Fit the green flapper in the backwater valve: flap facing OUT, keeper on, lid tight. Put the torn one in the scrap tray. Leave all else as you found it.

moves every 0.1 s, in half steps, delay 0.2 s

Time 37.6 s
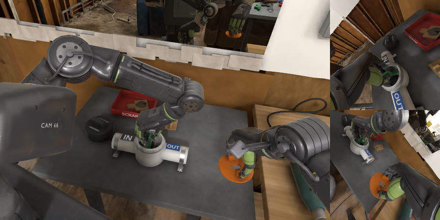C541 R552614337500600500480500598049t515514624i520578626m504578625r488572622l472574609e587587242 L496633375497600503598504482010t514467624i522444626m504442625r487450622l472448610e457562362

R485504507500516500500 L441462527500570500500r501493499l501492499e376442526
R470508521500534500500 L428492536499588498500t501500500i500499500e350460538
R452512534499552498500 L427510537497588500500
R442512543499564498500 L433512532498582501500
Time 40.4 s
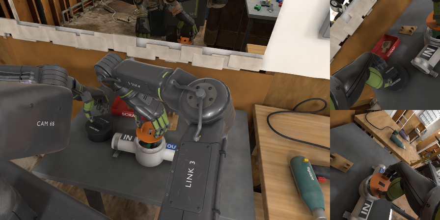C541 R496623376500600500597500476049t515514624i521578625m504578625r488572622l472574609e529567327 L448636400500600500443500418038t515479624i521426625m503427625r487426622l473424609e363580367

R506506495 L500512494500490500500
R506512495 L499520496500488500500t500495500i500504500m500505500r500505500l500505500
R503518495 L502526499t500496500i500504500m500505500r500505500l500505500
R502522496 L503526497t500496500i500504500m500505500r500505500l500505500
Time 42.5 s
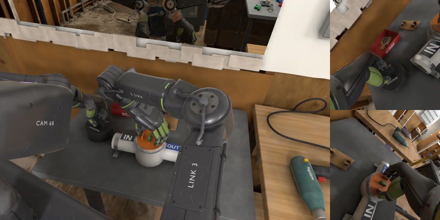C541 R497632376500600500597500476054t516511625i521580625m504580626r488574622l472576609e531574329 L448643400500600499449500414017t516470625i521437625m504438625r487439622l472441609e364582368

R525428480500474500500t499498500m500503500 L503468495
R548434466500454500500e522446465 L505438496
R571464451501432502500e547430438 L506410495
R583488441501418502500e568436420 L518396490500504500500
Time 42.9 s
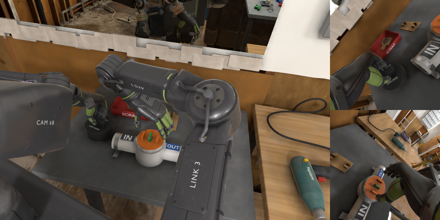C541 R499621375500600500599500484073t515503624i521590625m504591625r488590622l472592608e534565325 L448640400500600499449500414017t516469625i521437625m504437626r487439622l472441609e364581368

R591496434500410500500e590468411 L543398476500512500500
R592498435500408500500e607512407 L570418465501518502500
R592498438498408501500e611542396 L592454454501524502500
R591498440498410501500e599556385 L606484448500530500500
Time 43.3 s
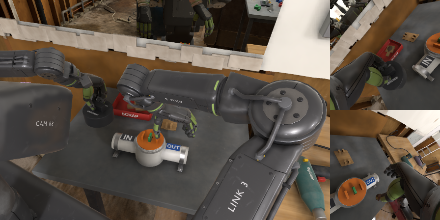C541 R515616363500600501591500541072t515503625i521590625m504591626r488591622l472592608e556554303 L451620398501600500445500416017t516469625i521437625m504438626r487439622l472441609e366573366

R586498441500412500500e578562379 L604500446500530500500
R582496442500416500500e555564383 L600506447500528500500
R577496446498420501500e534562399 L596508448499526498500
R573496450500424500500e517552419 L593508451499526498500
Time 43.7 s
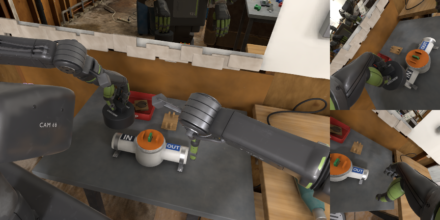C541 R533615350500600500546500589072t515503625i521590625m504591626r488591622l472592608e582569271 L472614387500600500430500429017t516469625i521437625m504438626r487439622l472441609e383562371

R564498458500436500500e506534447 L581508459500524500500
R549500468500450500500 L562506467500518500500t499488496i500507498m501505498
R530500479500468500500 L538502480500510497500
hold
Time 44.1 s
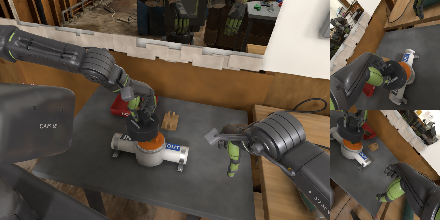C541 R548614340499600500494499600072t515503625i521590625m504591626r488591622l472592608e587585246 L491616377499600500417499444017t516469625i521437625m504438626r487439622l472441609e400558375

L502500496
R503502497 L500500497500500500500
hold
hold
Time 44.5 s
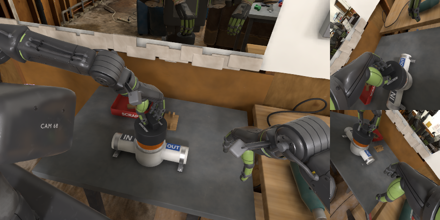C541 R552614338499600500480500598072t515503625i521590625m504591626r488591622l472592608e587587243 L496616375500600500415500448018t516470624i521437625m504438625r487439622l472441609e404558375

hold
hold
L499502498
hold
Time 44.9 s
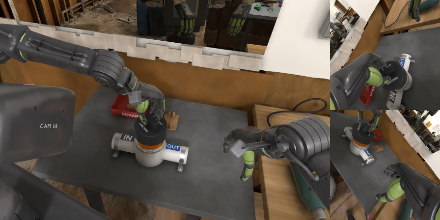C541 R552614338500600500480500598072t515503625i521590625m504591626r488591622l472592608e587587242 L496616375500600500415500448018t516470624i521437625m504438625r487439622l472441609e405558375

hold
L503500497
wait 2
L503504500
L501510502500502500500
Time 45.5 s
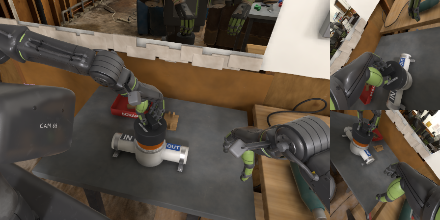C541 R552614338500600500480500598072t515503625i521590625m504591626r488591622l472592608e587587243 L496616375500600499415500448018t516470624i521437625m504438625r487439622l472441609e404558375

L503520500
L502528499
L502530496
L502526499
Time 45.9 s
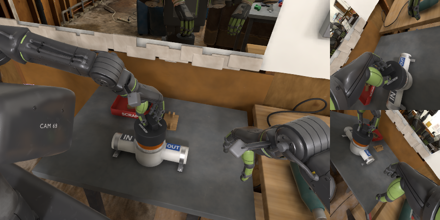C541 R552614338500600500481500598072t515503625i521590625m504591626r488591622l472592608e587587243 L496618375501600499414500448018t516470624i521437625m504438625r487439622l472441609e404560376

L502520499
L503514497501504502500
L503506497501522502500
L503502497500546500500
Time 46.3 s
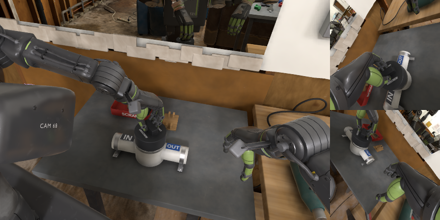C541 R552614338500600500480500598072t515503625i521590625m504591626r488591622l472592608e587587243 L496624375500600499414500448018t516470624i521437625m504438625r487439622l472441609e405562377

L502502499500564500500
L502502499502570499500
L502500499502550499500
hold
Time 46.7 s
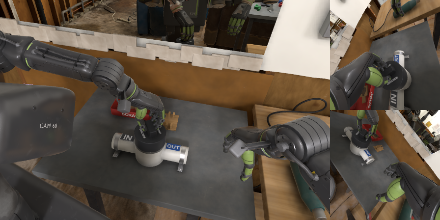C541 R552614338500600500480500598072t515503625i521590625m504591626r488591622l472592608e587587243 L496624375500600499403499476017t516470624i521437625m504438625r487439622l472441609e402568380

L502502499500504500500
hold
hold
L505500506501490502500t498490498i499506499m500503499e468498494
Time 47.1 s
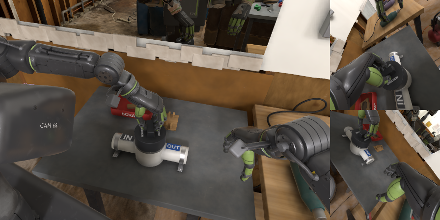C541 R552614338500600500481500598072t515503625i521590625m504591626r488591622l472592608e587587242 L496624375500600500400500498017t516470624i521437625m504438625r487439622l472441609e401572381

L507500515501482502500t499496499i500502499m500501499
L514500528503478500500t500501500i500499500m500499500r500499500l500499500
L523502538500478500500t498502499i500496500m500496500r500496500l500497500
L541504538500478500500t498502499i500493500m500494500r500494500l500494500
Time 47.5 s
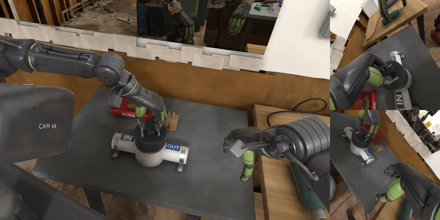C541 R552614337500600500480500598072t515503625i521590625m504591626r488591622l472592608e587587242 L496624376500600500400500494018t517471625i521438625m505438625r487439621l472441609e401570381

L555504526500478500500t498510499i500484500m500486500r500485500l500484501
L558502503500478500500t498514499i500484500m500485500l499482501
L549502484500478500500t499513499m500487500r500488500l500485500e518482493
L532500470502478499500t501508499r500492500l501490499
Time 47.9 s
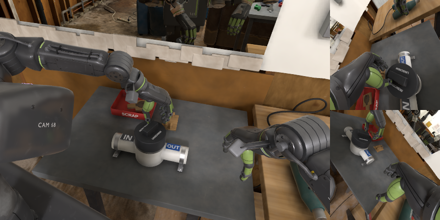C541 R552614338500600500480500598072t515503625i521590625m504591626r488591622l472592608e587587242 L503625384500600500403500476035t515480625i521430625m504431625r487432621l472433610e409569381

L514500458502478499500l501495499
L493502453500476500500t504502500
L476504457500476500500t505503500
L459504472501478502500t504503500
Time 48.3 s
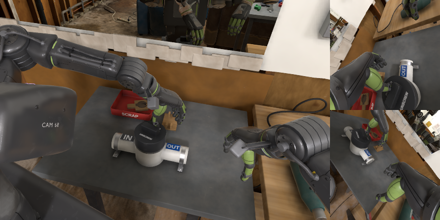C541 R552614338500600500481500598072t515503625i521590625m504591626r488591622l472592608e587587242 L510625379500600500408500461057t511490623i521418625m504418625r487419622l472416609e417563378

L452502491501478502500t502502500
L451504511498478501500t500501501
L457504527498478501500e428506499
L470504542500478500500t497500501e439508500
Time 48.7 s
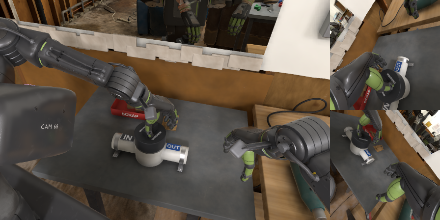C541 R552614337500600500480500598072t515503625i521590625m504591626r488591622l472592608e587587243 L503625373500600501416500445058t518491623i521418625m504418625r487418622l472416609e413559376

L488502550501478502500
L508502549501478502500t495498500
L526502541500480500500t495496500
L539502527500480500500t496494500
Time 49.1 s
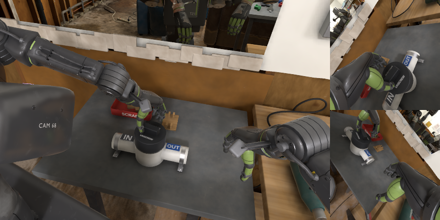C541 R552614338500600500480500598072t515503625i521590625m504591626r488591622l472592608e587587243 L496625382500600500427500432059t518493625i521418625m504418625r487418622l472416609e408559376

L543502510500478500500t498494500
L540502489500478500500t501493500
L536502471500478500500t503494500e518486490
L521502458502478499500t505496500
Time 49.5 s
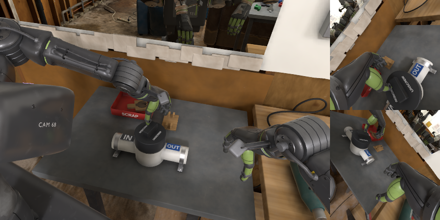C541 R552614338500600500480500598072t515503625i521590625m504591626r488591622l472592608e587587242 L502626388500600499438499421058t511491624i521418625m504418625r487418622l472416609e417559376

L502502451503478500500t506500500
L479502455501478502500
L463502463500478500500t503505500
L452502481500478500500t501506500
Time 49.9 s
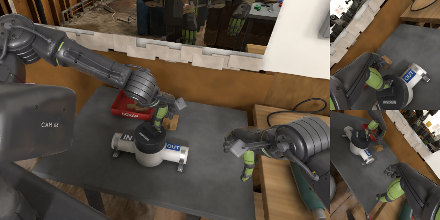C541 R552614338500600500481500598072t515503625i521590625m504591626r488591622l472592608e587587242 L506626381500600500452500412049t514482624i521418625m504418625r487418622l472416609e426555372

L449502499500478500500t500506500
L453504519498478501500t498506500e433498505
L466502527498480501500t496505500
L491502505t495502500
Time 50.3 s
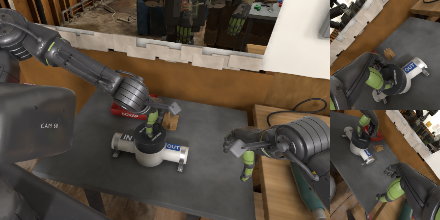C541 R552614337500600500481500598072t515503625i521590625m504591626r488591622l472592608e587587243 L497626377500600500467500406053t519486624i521418625m504418625r487418622l472416609e422553371

L514502480501496502500t495500500
L519502476t497498500
Lt500497500
hold
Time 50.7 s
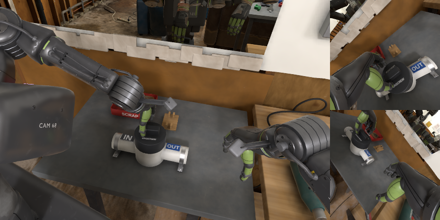C541 R552614338500600500480500598072t515503625i521590625m504591626r488591622l472592608e587587243 L493626379500600500476500403058t515491624i521418625m504418625r487418622l472416609e422552370

hold
hold
hold
L506500492500490500500t500495500i500505500m500505500r500505500l500505500
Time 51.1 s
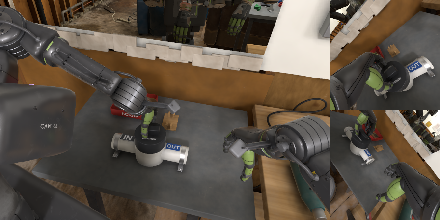C541 R552614338500600500481500598072t515503625i521590625m504591626r488591622l472592608e587587243 L494626377500600500476500403056t515489624i521418625m504418625r487418622l472416609e423552370

L509500486500482500500
L509500486500480500500t500495500i500505500m500505500r500505500l500505500
L508500491500482500500t500496500i500505500m500505500r500505500l500505500
L505502493500488500500t500496500m500505500r500505500l500505500
